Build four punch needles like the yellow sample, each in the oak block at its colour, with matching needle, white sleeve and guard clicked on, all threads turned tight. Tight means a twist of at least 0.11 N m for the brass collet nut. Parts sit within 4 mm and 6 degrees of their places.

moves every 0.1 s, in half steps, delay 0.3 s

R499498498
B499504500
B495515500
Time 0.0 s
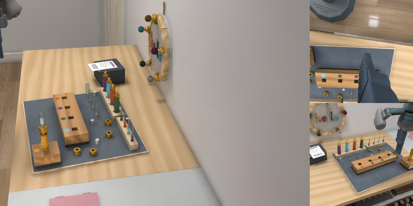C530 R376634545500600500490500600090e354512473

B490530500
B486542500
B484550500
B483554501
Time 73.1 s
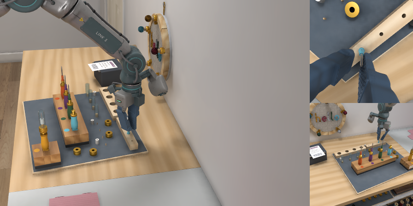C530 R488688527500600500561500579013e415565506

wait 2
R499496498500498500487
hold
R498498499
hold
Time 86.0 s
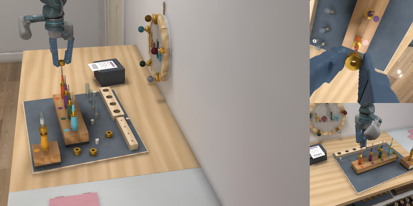C530 R418654576499600501410499457024e369527523

R499532498
R499524498
R499520498
R499518498
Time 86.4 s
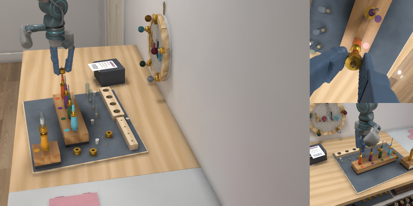C530 R418664575498600500410499457024e373531527

R499516498
R499512498
R499508498
hold
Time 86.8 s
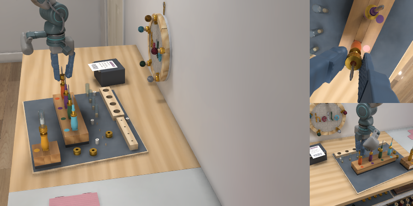C530 R418668575499600501410499457024e374533529

hold
hold
R498500501501518498500
R497500503501542498500
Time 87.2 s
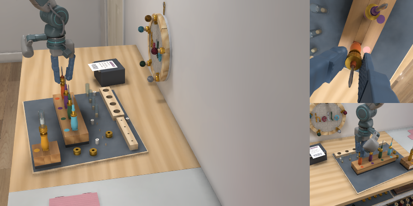C530 R418670575498600501410499457024e375534530

R498500506501572498500
R500500508500598500500
R502500509500610500500
R502500507501614498500
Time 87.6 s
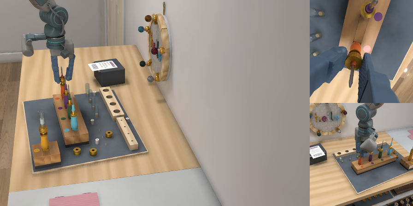C530 R418670576499600500404499471024e375534530

R505500506499614498500
R507498506498614499500
R509498505500616500500
R510500503501614498500
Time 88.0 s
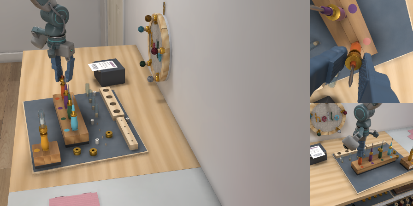C530 R418670578499600501416499555024e375535531

R509500498501612498500
R509498496501614498500
R510498495500614500500
R509500492498614499500
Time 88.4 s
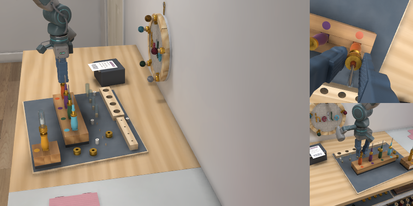C530 R420671580499600500486500599024e376536532

R507500492498614499500
R505498489498612499500
R504498487500612500500
R502498486500612500500
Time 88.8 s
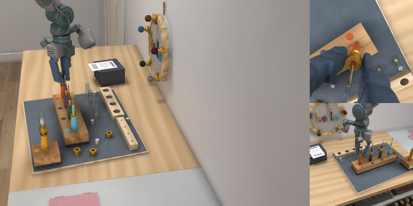C530 R423671579500600500566500575024e377537531

R500498487500610500500
R497498489500604500500
R496498491500580500500
R496498493500550500500
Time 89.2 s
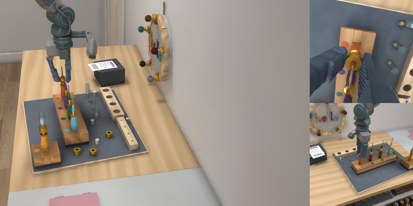C530 R424671577500600500599500511024e377536530

R497498495499524502500
hold
hold
R498498499500500500500
